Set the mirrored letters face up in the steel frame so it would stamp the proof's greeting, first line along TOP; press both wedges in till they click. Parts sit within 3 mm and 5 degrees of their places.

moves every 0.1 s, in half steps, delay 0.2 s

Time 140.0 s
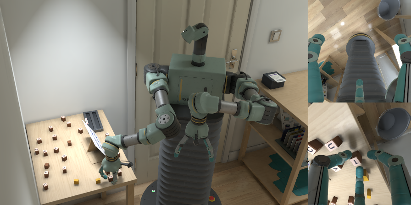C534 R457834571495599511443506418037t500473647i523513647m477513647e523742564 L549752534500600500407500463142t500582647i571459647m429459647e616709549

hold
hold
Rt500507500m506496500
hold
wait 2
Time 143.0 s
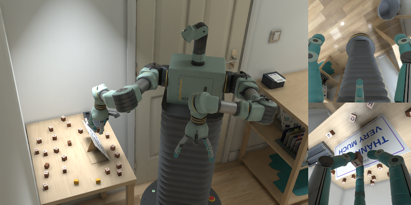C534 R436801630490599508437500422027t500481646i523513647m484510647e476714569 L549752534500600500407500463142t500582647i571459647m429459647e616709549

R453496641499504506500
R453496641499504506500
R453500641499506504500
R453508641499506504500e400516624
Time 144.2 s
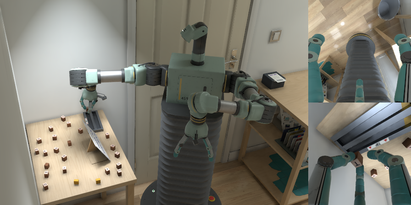C534 R410822703484598507431494428027t500481646i523513647m484510647e416728636 L548752535500600500407500463142t500582647i571459647m429459647e616709549

hold
hold
hold
R502514502501496506500
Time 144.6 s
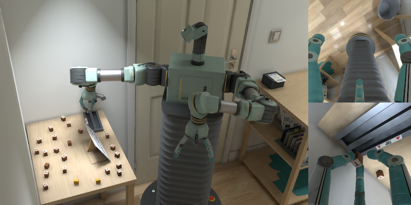C534 R408825706483598507430493429027t500481646i523513647m484510647e415730643 L549752534500600500407500463142t500582647i571459647m429459647e616709549

R503528505500492510500
R505532505498492510500
R503524505
R503512505
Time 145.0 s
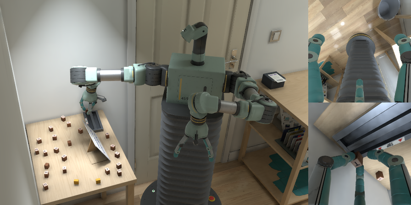C534 R408828707479598507433491427027t500481646i523513647m484510647e415731645 L549752535500600500407500463142t500582647i571459647m429459647e616709549

hold
R502500502501500496500
R500500502504500493500
R498504502505500485500
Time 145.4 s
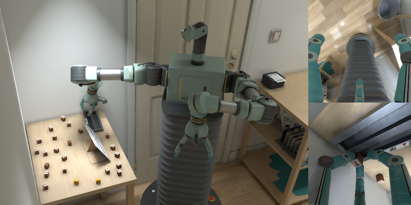C534 R408831707478597506434489426027t500481646i523513647m484510647e414732649 L549752535500600500407500463142t500582647i571459647m429459647e616709549

R496506501506500481500
R494508501506500481500
R495506503505500485500
R497504503
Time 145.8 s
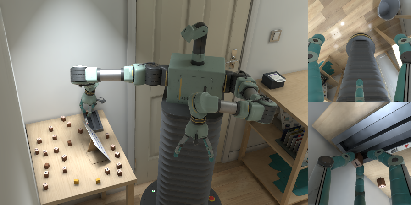C534 R408832707487599509433498426027t500481646i523513647m484510647e415732647 L549752534500600500407500463142t500582647i571459647m429459647e616709549

hold
Rt500500502m499499500
Rm499498499
Rt500499503
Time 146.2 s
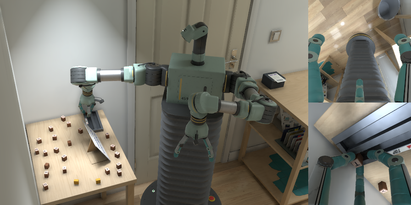C534 R407833707492599511433503426027t500481646i523513647m484510647e415732646 L549752534500600500407500463142t500582647i571459647m429459647e616709549

Rt500499502m501495498
Rt500499501m502496499
Rt500499500m501499500
Rt500499499i501500500m500501500
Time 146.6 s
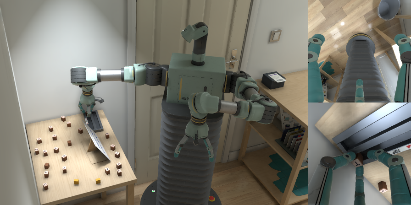C534 R407833707492599511433503426028t500482648i523513647m482511647e415732646 L549752534500600500407500463142t500582647i571459647m429459647e616709549

Rt500498499i502501500m498502500
R500498500t500496500i504502500m497502500
R500480500t500494501i504503500m496502500
R501462496500498500500t500491501i502501500
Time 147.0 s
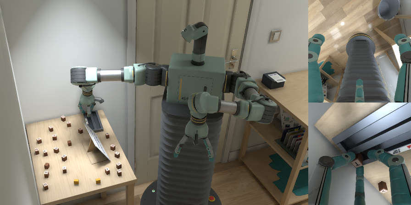C534 R407833707492599511433503426030t500481646i524514647m481512647e415732646 L549752535500600500407500463142t500582647i571459647m429459647e616709549

R494456478500494500500t500494500i499499500
R484462450498486500500t500498500i496498500
R464478410497474497500t500501499
R448488382497466497500i498499500
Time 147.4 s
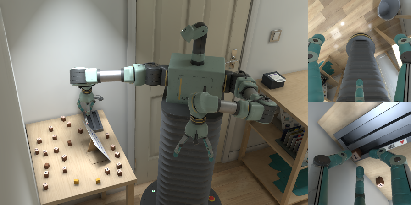C534 R406828705492599511435503424040t500472647i526515647m477514647e415731642 L549752535500600500407500463142t500582647i571459647m429459647e616709549

R439496366497460497500
R438498362497458497500m500499499
R442498363497458497500
R446496363497458497500
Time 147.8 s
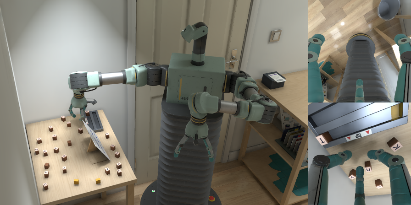C534 R397826684492599507452503413037t500474646i523514647m477514647e418728627 L549752534500600500407500463142t500582647i571459647m429459647e616709549

R454496363497458497500e534492428
R458496362497458495500e535496432
R463496359499458496500e537500434
R465496359499458496500e538502439
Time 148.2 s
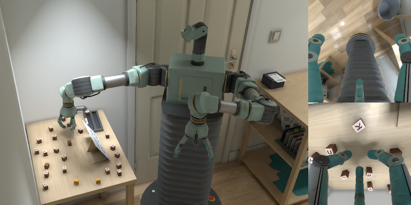C534 R387826660493600504476502403037t500474646i523514647m477513646e424726613 L549752534500600500407500463142t500582647i571459647m429459647e616709549

R472498357498458498500
R475496358497458497500
R482496355499458496500
R488496354499458496500
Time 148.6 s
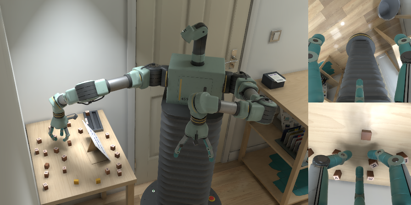C534 R381826634495600502502502400037t500474646i523514647m477513646e430726602 L549752534500600500407500463142t500582647i571459647m429459647e616709549

R493498353499458496500
R497496352499458496500
R499496351499458496500
R499498351501458496500
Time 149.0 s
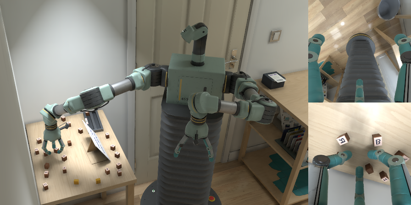C534 R378826607498600500528501404037t500474646i523514647m477513646e437729593 L549752534500600500407500463142t500582647i571459647m429459647e616709549

R498506375500466498500
R497512407500476498500
R498510451498488500500
hold
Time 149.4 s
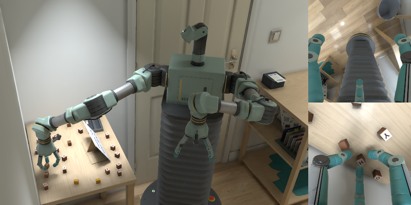C534 R378827582500600501550501413037t500474646i523514647m477513646e442736589 L549752534500600500407500463142t500582647i571459647m429459647e616709549

R500498500
hold
hold
R503510503500502500500
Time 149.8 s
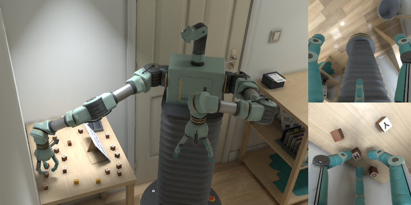C534 R377828578500600500553500415037t500474646i523514647m477513646e441740590 L549752535500600500407500463142t500582647i571459647m429459647e616709549

R505524503500506502500e492524509
R505532503
R503526503
R503514503
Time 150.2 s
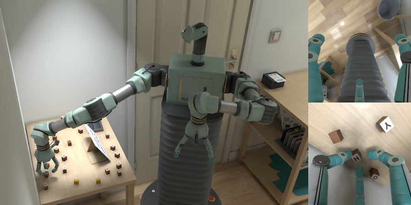C534 R377831578500600500551500414037t500474646i523514647m477513646e441742590 L549752534500600500407500463142t500582647i571459647m429459647e616709549

hold
hold
R504496501
hold
hold
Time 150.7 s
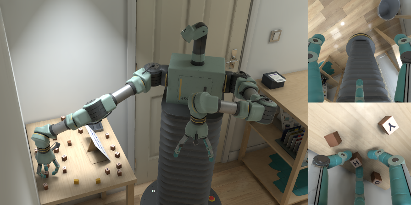C534 R377834578500600500550500414037t500474646i523514647m477513646e440744591 L549752535500600500407500463142t500582647i571459647m429459647e616709549

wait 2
R505494503
hold
R506494501
hold
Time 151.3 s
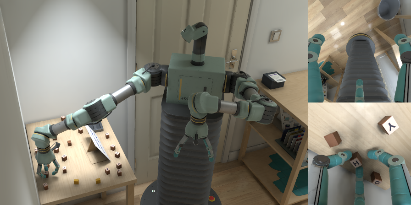C534 R378834578500600500550500414037t500474646i523514647m477513646e440745591 L549752534500600500407500463142t500582647i571459647m429459647e616709549

hold
Rt500507500m506497500
hold
hold
hold
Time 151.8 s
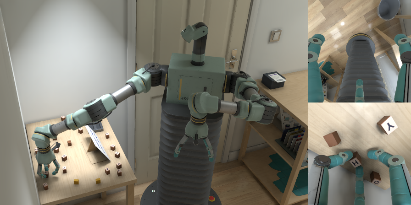C534 R378834578500600500550500414033t500477646i523514647m480512646e441744591 L549752534500600500407500463142t500582647i571459647m429459647e616709549

Rt500502500m503497500
Rt500503500m504496500
Rt500504500m505495500
Rt500505500m506494499
R503496503t500505499m506494497
Rt500505497m506493495
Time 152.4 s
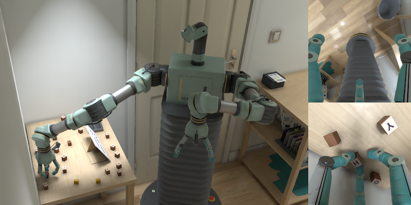C534 R378834578500600500550500414028t500480648i523514647m483510648e441744591 L549752534500600500407500463142t500582647i571459647m429459647e616709549

hold
hold
hold
R503474503
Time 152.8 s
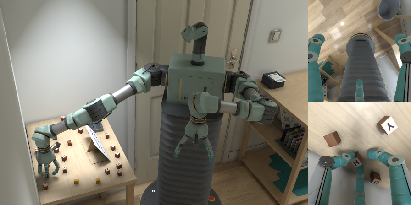C534 R378834578500600500550500414027t500480647i523514647m484510647e441744591 L549752534500600500407500463142t500582647i571459647m429459647e616709549

R505450505
R515420526498506500500
R525402555498516500500
R537394596498528500500
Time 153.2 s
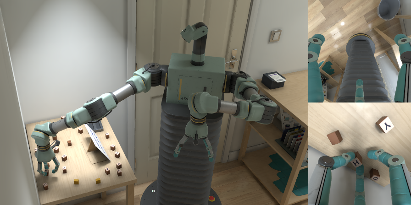C534 R378830578500600500550500414027t500480647i523514647m484510647e441741590 L549752534500600500407500463142t500582647i571459647m429459647e616709549

R542396626498536500500e515378497
R546398649498542500500
R544400657496544499500
R541426660496546499500
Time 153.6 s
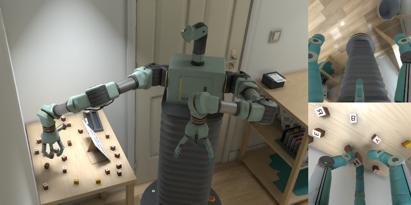C534 R384812595499600498535498406027t500480647i523514647m484510647e445721586 L549752534500600501407500463142t500582647i571459647m429459647e616709549

R539458660498548502500e473446547
R539486660498548502500
R539496660498548502500
R541498660498548502500
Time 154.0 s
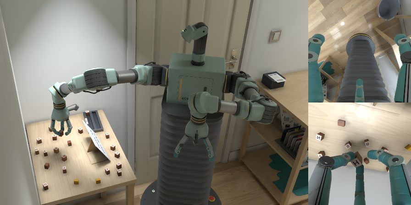C534 R391801622498600496507496400027t500480647i523514647m484510647e443704593 L549752535500600500407500463142t500582647i571459647m429459647e616709549

R541498660498548502500
R542498658498546502500e447498585
R542500658497546503500
R542528656497546503500
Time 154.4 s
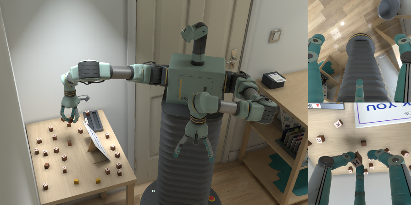C534 R397801650495600495478494403027t500480647i523514647m484510647e434701605 L549752535500600500407500463142t500582647i571459647m429459647e616709549

R542566658497548503500
R540596658499548504500
R540604656499546504500
R535588632499538504500
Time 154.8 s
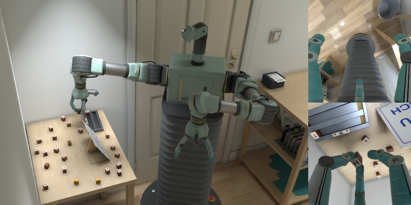C534 R404808678492599494451491413027t500480647i523514647m484510647e423705624 L549752535500600500407500463142t500582647i571459647m429459647e616709549

R528564600500530502500
R516534557502518502500
R509514526
hold
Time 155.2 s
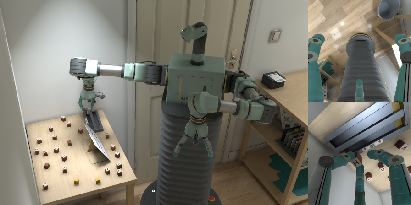C534 R409823700489599496433489426027t500480647i523514647m484510647e415720647 L548752535500600500407500463142t500582647i571459647m429459647e616709549

hold
hold
hold
hold
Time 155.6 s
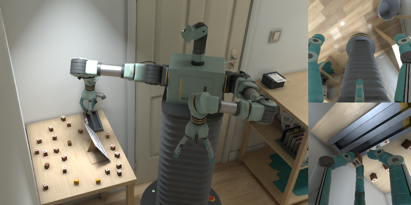C534 R410824702488599497432490428027t500480647i523514647m484510647e415722650 L549752534500600501407500463142t500582647i571459647m429459647e616709549

hold
R502498500
hold
hold
hold
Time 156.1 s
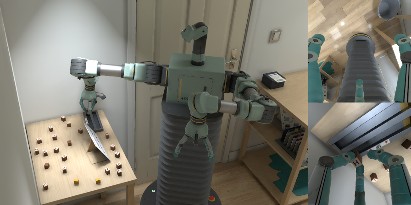C534 R410825702488599497432490428027t500480647i523514647m484510647e415722650 L549752535500600500407500463142t500582647i571459647m429459647e616709549

R502512502498502500500
R501524504498504498500
R499530506
R500522508
hold
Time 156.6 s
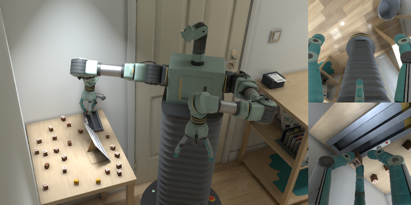C534 R410827702489599496431490428027t500480647i523514647m484510647e415723651 L549752534500600500407500463142t500582647i571459647m429459647e616709549

R503502503
R504500501501500496500
R502502500502500492500
R498504502503500484500
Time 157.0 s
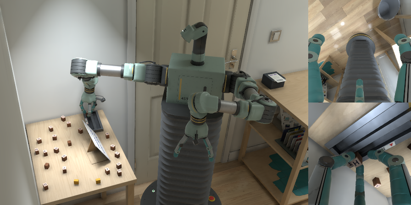C534 R409830703490599496430490429027t500480647i523514647m484510647e415725653 L549752535500600500407500463142t500582647i571459647m429459647e616709549

R494508501506500481500
R493510503506500481500
R493508503505500485500
R497504503
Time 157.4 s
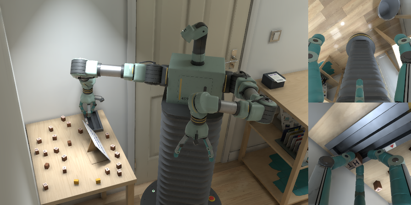C534 R409831703497600498430497429027t500480647i523514647m484510647e415725653 L549752534500600500407500463142t500582647i571459647m429459647e616709549

hold
hold
R502498500500500500500
hold
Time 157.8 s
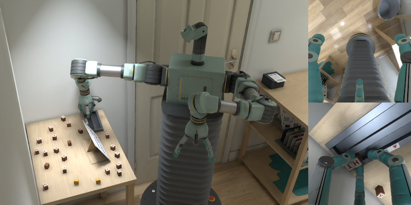C534 R408833703504600501430504429027t500480647i523514647m484510646e415726653 L549752535500600500407500463142t500582647i571459647m429459647e616709549

hold
Rt500501500m499500500
Rt500501500m499500500
Rt500499500i501500500
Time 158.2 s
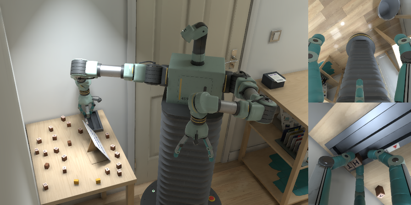C534 R408833703505600501430504429027t500480647i523514647m484510646e415726653 L549752535500600500407500463142t500582647i571459647m429459647e616709549

R502494502t500498500i502501500m499501500
R502478502t500497500i504502500m498501500
R500462498500498500500t500496500i504502500m497502500
R490456481502488500500t500496499i501501500m496502500
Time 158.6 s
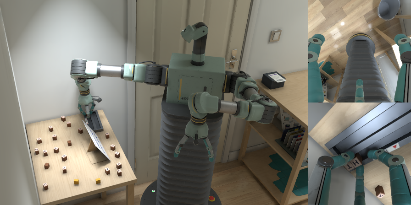C534 R408833703504600501430504429030t500478647i524514647m483511647e415726653 L549752535500600500407500463142t500582647i571459647m429459647e616709549

R472464457502476502500i498499500m496502500
R442478426501454504500i496498500
R416490404501436504500
R396496392501424506500m499500500
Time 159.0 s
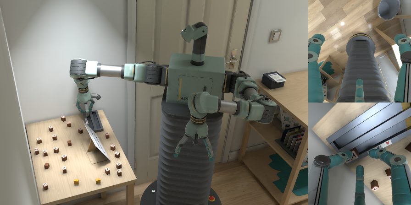C534 R406826700504600502434504425038t500474647i526515647m479513647e415722647 L549752535500600500407500463142t500582647i571459647m429459647e616709549

R390496392501422506500e508482463
R388496394498422508500e506494471
R388496394498422508500e503506478
R389496396496420507500
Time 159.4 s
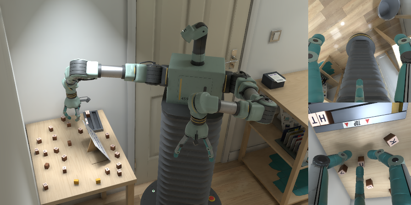C534 R389826682500600503471503404037t500474646i523513647m477513647e417718638 L549752534500600500407500463142t500582647i571459647m429459647e616709549

R389496396496422507500
R391496399496424507500
R394498404497430505500
R414498424497444505500
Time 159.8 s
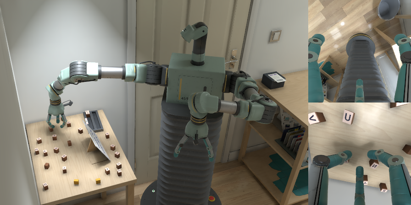C534 R369826663495600500519501402037t500474646i523513647m477513647e417720635 L549752535500600500407500463142t500582647i571459647m429459647e616709549

R443500453497464503500
R467504474497480503500
R475504484497488503500
R477502485497490503500
